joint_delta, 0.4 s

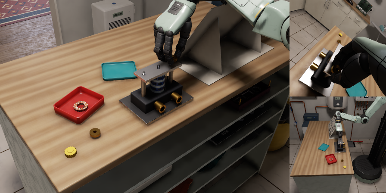R joints 16 24 82 38 -105 -83, 603 -26 148, -1 0 -100, 22 98 0, 20, tips 19 36 148, 31 75 149, 8 75 150, -13 49 72. Torso joints 834. Camera 208 685 628, 45 -64 -62, -81 -58 2

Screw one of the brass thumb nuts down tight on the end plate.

R491396655424653802485t502519494i498491498m500491496r500502495
